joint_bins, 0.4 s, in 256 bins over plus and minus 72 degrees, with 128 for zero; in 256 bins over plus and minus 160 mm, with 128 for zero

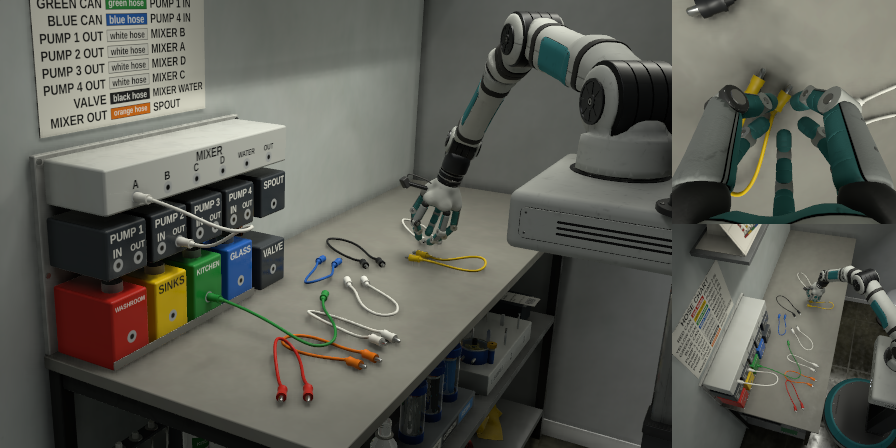R joints 50 73 62 23 34 47, 567 -519 64, 31 -4 -95, -40 -91 -10, 32, tips 0 -24 147, 23 -8 147, 14 19 147, -14 20 146, -23 -7 147. Torso joints 878. Base. Camera -115 1213 641, 46 -84 -29, -87 -49 3

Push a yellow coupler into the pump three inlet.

128 129 127 128 128 128 52 128 128 128 128 128 128 128 128 128 128 128 128 128 128 128 128 128 128 128
